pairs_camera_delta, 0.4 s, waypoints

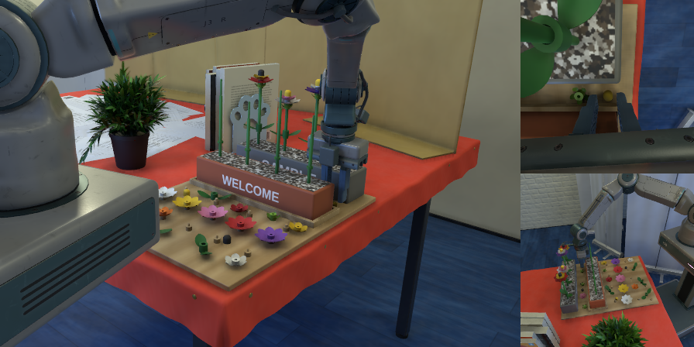R 150 41 1066, 0 92 40, 83 23 -51, 25. Base. Camera 442, 4 -94 -34

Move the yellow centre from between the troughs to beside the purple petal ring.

position x=+1 y=+16 z=+6 rotation rx=+0.1 ry=+0.1 rz=-0.1 | base forward=+0 left=+0 turn_left=+0.0
